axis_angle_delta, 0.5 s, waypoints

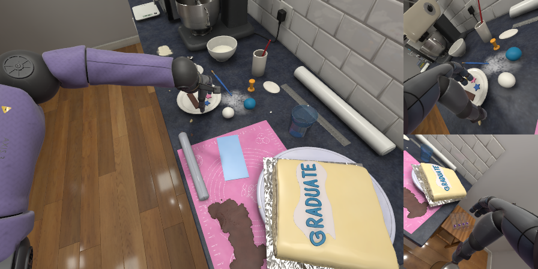R 414 11 225, 0 0 -100, 100 0 0, 83, tips 17 -11 104, 26 92 107, 7 92 107. L 529 613 87, 0 0 -100, -50 -87 0, 66, tips 17 0 106, 26 -81 107, 7 -81 107. Camera 411 131 566, 11 59 -80, 94 -32 -11

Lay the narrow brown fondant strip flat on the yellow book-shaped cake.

right position: 0.0 0.0 0.0; rotation: 0.66 -0.75 -0.04 0.1
left position: -2.3 9.5 -0.5; rotation: 0.02 -0.01 1.00 35.4; gripper: 6.6; thumb: 0.0 0.0 0.0; index: 0.0 -0.1 0.0; middle: 0.0 0.0 0.0
